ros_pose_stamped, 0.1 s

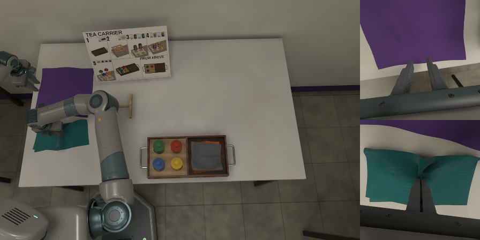R 522 122 27, 0 0 -100, -8 -100 0, 2. L 791 229 83, 0 0 -100, -99 12 0, 33. Base. Camera 60 -456 1417, 32 -4 -95, -12 -99 0
right_pose: {position: {x: 0.5221, y: 0.1219, z: 0.0269}, orientation: {x: 0.999, y: -0.042, z: -0.002, w: 0.001}}
right_gripper: {position: 0.0021}
left_pose: {position: {x: 0.7914, y: 0.2291, z: 0.0829}, orientation: {x: 0.665, y: -0.747, z: 0.001, w: 0.002}}
left_gripper: {position: 0.0329}
base: {forward: 0.0000, left: 0.0000, turn_left: 0.000}

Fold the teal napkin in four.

right_pose: {position: {x: 0.5220, y: 0.1220, z: 0.0305}, orientation: {x: 0.999, y: -0.042, z: -0.002, w: 0.001}}
right_gripper: {position: 0.0043}
left_pose: {position: {x: 0.7913, y: 0.2290, z: 0.0829}, orientation: {x: 0.665, y: -0.747, z: 0.001, w: 0.002}}
base: {forward: 0.0000, left: -0.0002, turn_left: 0.000}
